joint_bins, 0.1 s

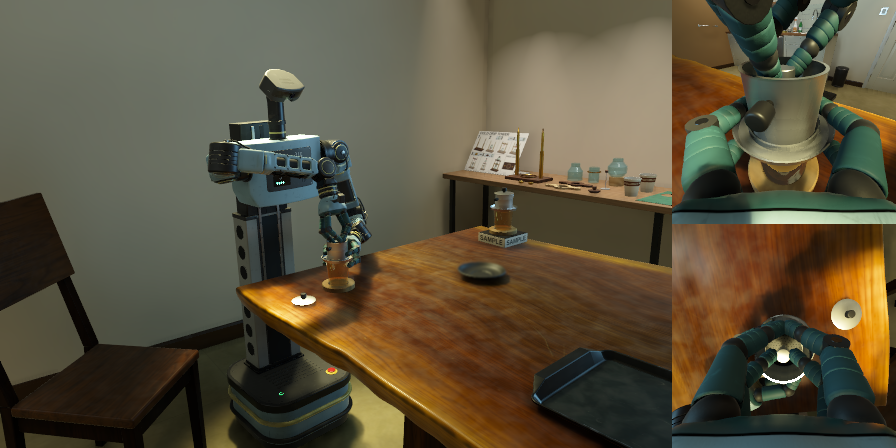R joints 106 29 -106 112 -103 78 5, 481 -73 160, 37 -6 -92, -18 -98 -1, 0, tips 19 -4 130, 19 6 130, -19 13 131, -19 -15 131. L joints 3 16 -35 106 -108 26 -146, 467 -72 95, 51 -85 -10, -86 -52 0, 56, tips 19 36 131, 19 -37 131, -19 -40 131, -19 40 131. Torso joints 638. Base. Camera 1711 -1025 609, -77 59 -25, 62 79 -5

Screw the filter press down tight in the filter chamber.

126 119 129 115 138 141 163 0 128 128 128 128 128 128 128 128 128 128 128 128 128 128 128 128 128 128 128 94 128 128 128 128 128 128 128 128 128 128 128 128 128 128 128 128
